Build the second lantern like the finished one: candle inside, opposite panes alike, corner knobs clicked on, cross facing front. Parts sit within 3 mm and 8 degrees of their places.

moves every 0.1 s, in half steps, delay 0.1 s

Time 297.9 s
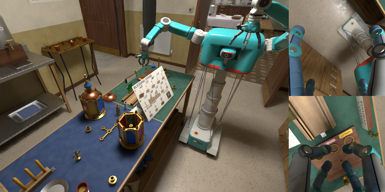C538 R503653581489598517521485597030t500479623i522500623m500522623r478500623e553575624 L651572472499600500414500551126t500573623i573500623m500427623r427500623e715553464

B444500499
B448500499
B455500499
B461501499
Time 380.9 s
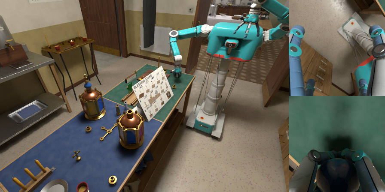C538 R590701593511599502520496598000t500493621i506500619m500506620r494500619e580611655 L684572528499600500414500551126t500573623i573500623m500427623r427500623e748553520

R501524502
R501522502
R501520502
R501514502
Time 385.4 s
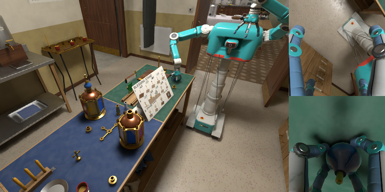C538 R590708593511599502520496598041t500474622i538500624m500528624r479500623e581616654 L684572528499600500414500551126t500573623i573500623m500427623r427500623e748553520

hold
Ri507500500m500496498
Rt500501499
Rt500502499i507500500
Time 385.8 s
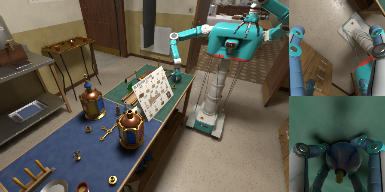C538 R590708593511599502520496598038t500474622i542500624m500526623r479500623e581616654 L684572528499600500414500551126t500573623i573500623m500427623r427500623e748553520

Ri507500500
Rm500500501
Rt500499500i504500499m500501501
Rm500502501
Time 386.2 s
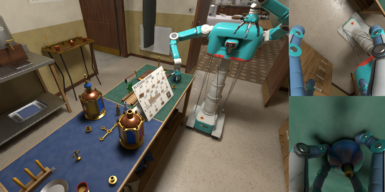C538 R590708593511599502520496598036t500476621i549500624m500525623r479500623e581616654 L684572528499600500414500551126t500573623i573500623m500427623r427500623e748553520

hold
hold
R501498502
hold
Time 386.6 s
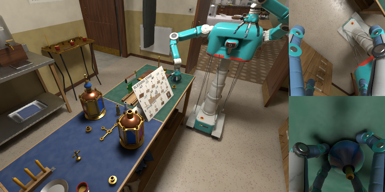C538 R590708593511599502520496598039t500474621i550500623m500526623r479500623e581616654 L684572528499600500414500551126t500573623i573500623m500427623r427500623e748553520

hold
hold
Rt500487502m500506500r496500499
Rr496500500
Rt500487502m500506500r495500500
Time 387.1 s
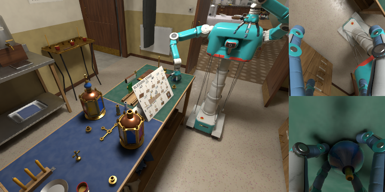C538 R590708593511599502520496598047t500468622i550500623m500529623r478500623e581616654 L684572528499600500414500551126t500573623i573500623m500427623r427500623e748553520

Rt500490500m500506500r494500500
Rt500493500m500507500r494500500
Rm500507500r494500501
Rm500507500r493500501
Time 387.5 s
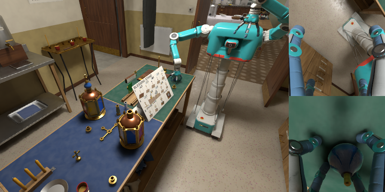C538 R590708593511599502520496598067t500456623i550500623m500536623r471500623e581616654 L684572528499600500414500551126t500573623i573500623m500427623r427500623e748553520

Rm500507500r494500500
Rr494500500
Rr494500500
Rr494500500
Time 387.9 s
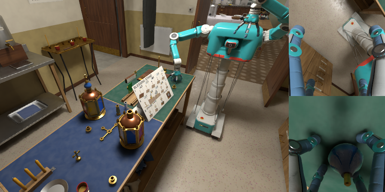C538 R590708593511599502520496598074t500455623i550500623m500543623r465500624e581616654 L684572528499600500414500551126t500573623i573500623m500427623r427500623e748553520

Rm500501500r494500500
Rr494500500
R499496503500500504500
R496494506498500507500
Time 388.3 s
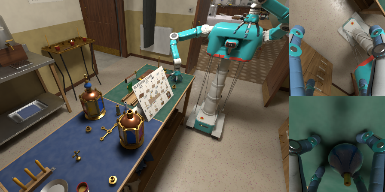C538 R589708593511599502520496598076t500455623i550500623m500544623r458500624e581616654 L684572528499600500414500551126t500573623i573500623m500427623r427500623e748553520

R494494507497500508500
R494494507499502509500
R495492508499502509500
R495488508497502510500
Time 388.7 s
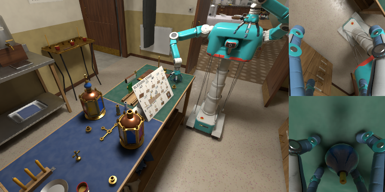C538 R588708594504600501521498598076t500455623i550500623m500544623r456500624e581614655 L684572528499600500414500551126t500573623i573500623m500427623r427500623e748553520

R496472506498500507500
R498456505500500504500
R499452503
R500460500
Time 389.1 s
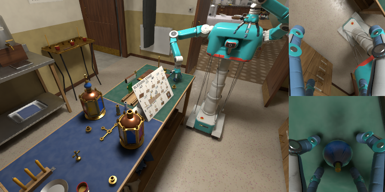C538 R587702596500600500521500598076t500455623i550500623m500544623r456500624e580611658 L684572528499600500414500551126t500573623i573500623m500427623r427500623e748553520

R500476500
hold
hold
Rt500504500i495500500m500496500r504500499
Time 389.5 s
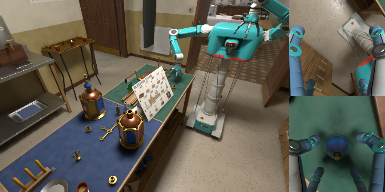C538 R587697595500600500521500598076t500455623i550500623m500544623r456500624e580608659 L684572528499600500414500551126t500573623i573500623m500427623r427500623e748553520

Rt500512500i488500500m500488500r512500499
Rt500512500i488500500m500488500r512500500
Rt500512500i488500500m500488500r512500500
Rt500512500i488500500m500487500r512500500
Rt500512500i488500500m500487500r512500500
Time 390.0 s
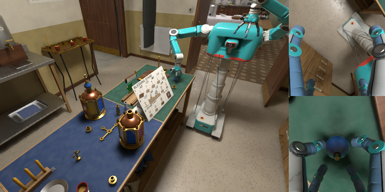C538 R587697595500600500521500598049t500469623i537500623m500532623r469500623e580608659 L684572528499600500414500551126t500573623i573500623m500427623r427500623e748553520

Rt500511500i488500500m500488500r512500500
Rt500506500i488500500m500494500r505500500
Rt500501499i494500500m500498499
Rt500505498i494500498m500492497r507500497
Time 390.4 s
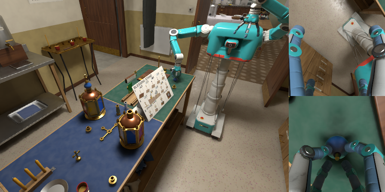C538 R587697595500600500521500598026t500481623i523500623m500520624r480500623e580608659 L684572528499600500414500551126t500573623i573500623m500427623r427500623e748553520

Rt500501500i497500500m500498500r503500500
Rt500502499i495500498m500496498r505500498
Rt500506497i489500495m500490495r510500495
Rt500500501i498500501m500501501r499500501
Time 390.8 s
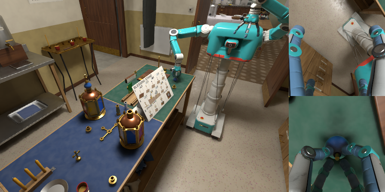C538 R587697595500600500521500598019t500483622i518500622m500516622r484500622e580608659 L684572528499600500414500551126t500573623i573500623m500427623r427500623e748553520

Rt500502500i498500500m500497500r502500500
Rt500505498i493500497m500493497r507500497
R503500501t500498501i502500502m500504502r496500502
Ri504500502
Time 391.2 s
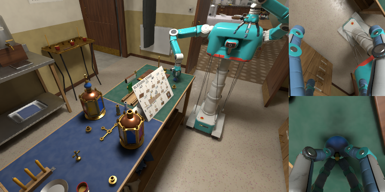C538 R587697595500600500521500598009t500488621i512500620m500510620r490500620e580608659 L684572528499600500414500551126t500573623i573500623m500427623r427500623e748553520

Rm500508503
R501498502r496500501
Rt500499500
hold
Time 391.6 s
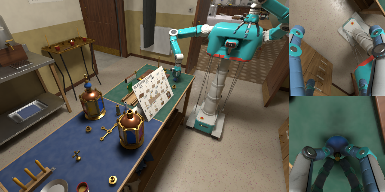C538 R587698595500600500521500598022t500483623i518500623m500517623r482500623e580608659 L684572528499600500414500551126t500573623i573500623m500427623r427500623e748553520

Rt500504500i496500500m500496500r504500500
Rr505500500
Rt500505500i496500500m500495500
Rt500505500i495500500m500495500r505500500
Rt500505500i495500500m500495500r505500500
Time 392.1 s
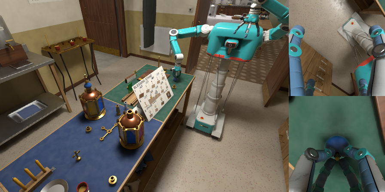C538 R587698595500600500521500598012t500488623i513500623m500513623r487500623e580608659 L684572528499600500414500551126t500573623i573500623m500427623r427500623e748553520

Rt500505500i495500500m500495500r505500500
Rt500505500i495500500m500495500r506500500
Rt500500499m500498500r506500500
Rt500502499i498500499m500497499r502500499
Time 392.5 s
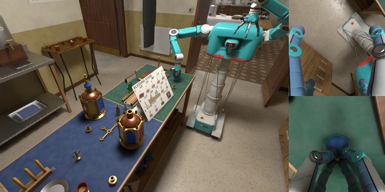C538 R587698595500600500521500598006t500491624i510500624m500510624r491500624e580608659 L684572528499600500414500551126t500573623i573500623m500427623r427500623e748553520

Rt500508495i489500493m500488493r511500493
Rt500514492i480500487m500480487r519500487
Rt500518489i475500482m500475482r524500482
hold
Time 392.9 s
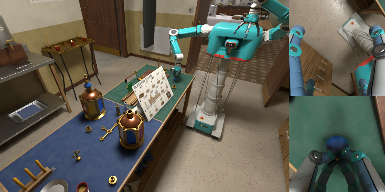C538 R587698596500600500521500598003t500493623i509500623m500509623r492500623e580608659 L684572528499600500414500551126t500573623i573500623m500427623r427500623e748553520

Rt500516490i476500483
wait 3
R500494500
R500488500
R500484500
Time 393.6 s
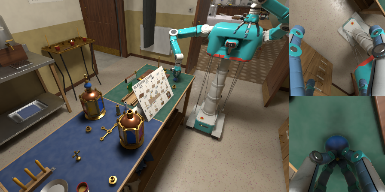C538 R587697595500600500521500598002t500493623i509500623m500508623r493500623e580608659 L684572528499600500414500551126t500573623i573500623m500427623r427500623e748553520

R501482502
hold
hold
R502496499
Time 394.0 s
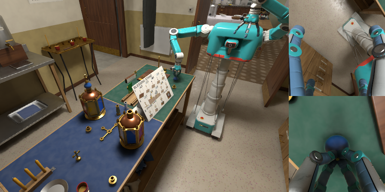C538 R587695596500600500521500598002t500493623i509500623m500508623r493500623e580607659 L684572528499600500414500551126t500573623i573500623m500427623r427500623e748553520

hold
hold
hold
R501478502
R500456500
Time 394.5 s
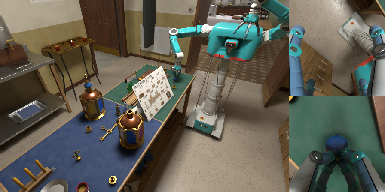C538 R587693595500600500521500598002t500493623i509500623m500508623r493500623e580606660 L684572528499600500414500551126t500573623i573500623m500427623r427500623e748553520

R497428493
R494410485502500499500
R490398474
R487400466
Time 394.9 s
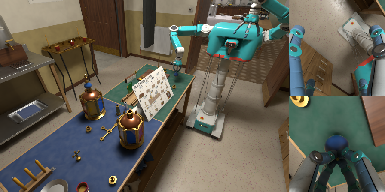C538 R586678593500600500521500598002t500493623i509500623m500508623r493500623e579600661 L684572528499600500414500551126t500573623i573500623m500427623r427500623e748553520

R483402457
R481404450503500501500
R478408442
R476412437502500499500e500480440
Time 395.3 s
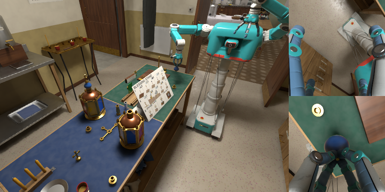C538 R581655581500600501521499598002t500493623i509500623m500508623r493500623e579593652 L684572528499600500414500551126t500573623i573500623m500427623r427500623e748553520

R474418433502500499500e504476432
R473420431e507480424
R473422429503500501500
R471420430
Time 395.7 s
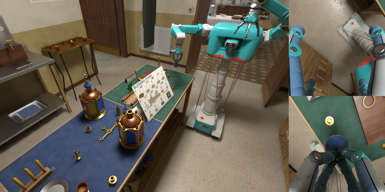C538 R575638565500600503521497598002t500493623i509500623m500508623r493500623e581588636 L684572528499600500414500551126t500573623i573500623m500427623r427500623e748553520

R474424433502498499500
R477432440
R483448455501500502500
R489464472
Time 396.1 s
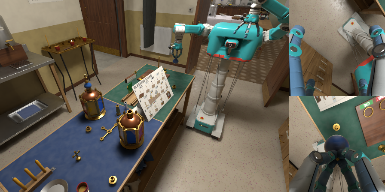C538 R570625552501600505520495598002t500493623i509500623m500508623r493500623e587583620 L684572528499600500414500551126t500573623i573500623m500427623r427500623e748553520

R493480488
hold
R501496502
hold
Rm501476482
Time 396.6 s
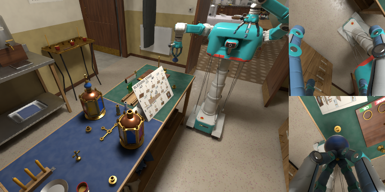C538 R569622550500600504520496598002t500493623i509500623m500508623r493500623e588582617 L684572528499600500414500551126t500573623i573500623m500427623r427500623e748553520

Rm501476482
Rm501476482 B502500500
Rm501476483r523500484 B506500500
Rm501476483 B512500500
Rm501476483 B519500500
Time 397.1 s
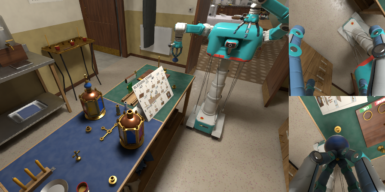C538 R569622549500600504520496598002t500493623i509500623m500508623r493500623e587582615 L684572527499600499414500551126t500573623i573500623m500427623r427500623e746553517

Rm501476482 B525500500
Ri476500482m502476482 B531500500
Rm502476482 B537500499
Rm502476483 B544500499
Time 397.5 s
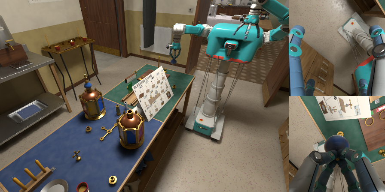C538 R564622540500600504520496598002t500493623i509500623m500508623r493500623e582582607 L678572518499600499414500551126t500573623i573500623m500427623r427500623e742553510

Ri476500483m502476482 B549500499
Ri477500484m502476483 B553500499
Rm502476483r523500483 B558500499
Rm502476483 B562500499
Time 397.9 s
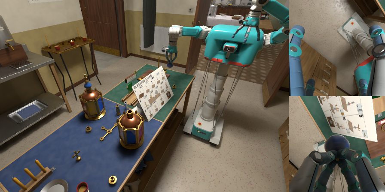C538 R551622519500600504520496598002t500493623i508500622m500508623r493500623e568582583 L666572497499600500414500551126t500573623i573500623m500427623r427500623e728553486

Rm502476483 B566500498
Rm502476483 B568500498
Rm502476483 B570499498
Rm502476483 B572499499
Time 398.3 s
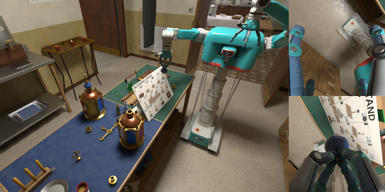C538 R538623498500600504521496598002t500493623i508500622m500508623r493500623e557582565 L653572475499600500414500551126t500573623i573500623m500427623r427500623e717553467

Rm502476483 B573499501
Rm502476483 B573500502
Rm502476482 B572500502
Rm502476483 B572500502
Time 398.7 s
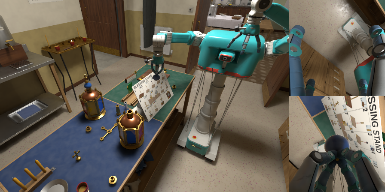C538 R522622472500600504521496598002t500493623i508500622m500508623r493500623e541582539 L636572449499600500414499552126t500573623i573500623m500427623r427500623e700553440

Rm502476483 B570500502
Rm502476483 B568500501
Rm502476483 B565500501
Ri478500485m502476483 B561500501
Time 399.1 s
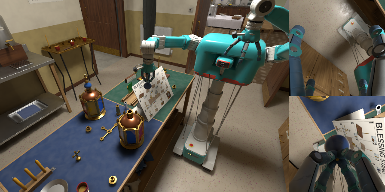C538 R504622443500600504521496598002t500493623i508500622m500508623r493500623e522582506 L619572419499600500414500552126t500573623i573500623m500427623r427500623e680553408

Rm502476483 B557500501
Rm501476483 B553500500
Rm501476483 B547500500
Rm501476483 B542500500
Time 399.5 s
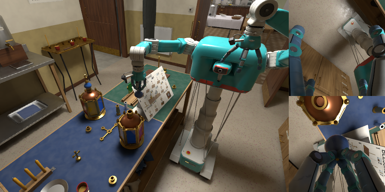C538 R493623424500600505521496598002t500493623i508500622m500508623r493500623e512582491 L607572401499600500414500552126t500573623i573500623m500427623r427500623e671553392

Rm501476483 B536500500
Rm501476483 B531500500
Rm501476483 B525500500
Rm501476483 B518500500
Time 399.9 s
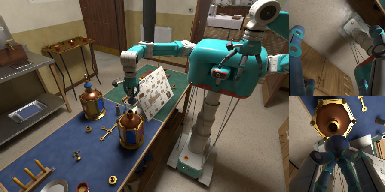C538 R484623410500600504521496598002t500493623i508500622m500508623r493500623e504582477 L599572387499600500414500552126t500573623i573500623m500427623r427500623e663553378

Rm501476483 B511500499
Rm501476483
Rm501476483
Rm501476483
